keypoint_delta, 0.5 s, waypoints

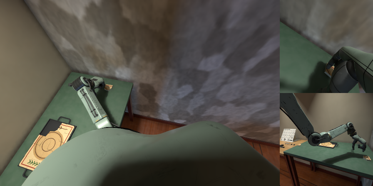R -317 783 514, -3 100 -3, 27 3 96, 46, tips 20 11 149, 19 101 150, 8 52 90, -14 49 80. Base. Camera 849, 0 85 53, 100 0 0

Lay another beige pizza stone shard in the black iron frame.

R551514556506503503510498511t500501500i500500500m500500500r500500498 B500500500
